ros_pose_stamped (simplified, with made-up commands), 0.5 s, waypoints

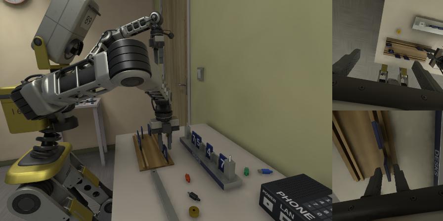R 421 -133 67, 0 0 -100, 100 1 0, 25. L 480 180 411, 0 0 -100, 0 -100 0, 110. Base. Camera 278 -754 392, 23 94 -26, 97 -25 -4
right_pose: {position: {x: 0.4212, y: -0.1332, z: 0.0667}, orientation: {x: -0.702, y: -0.712, z: 0.001, w: 0.002}}
right_gripper: {position: 0.0248}
left_pose: {position: {x: 0.4804, y: 0.1803, z: 0.4109}, orientation: {x: 1.000, y: 0.000, z: 0.000, w: 0.000}}
left_gripper: {position: 0.1100}
base: {forward: 0.0000, left: 0.0000, turn_left: 0.000}

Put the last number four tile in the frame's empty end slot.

right_pose: {position: {x: 0.4212, y: -0.1332, z: 0.0677}, orientation: {x: -0.702, y: -0.712, z: 0.000, w: 0.002}}
right_gripper: {position: 0.0000}
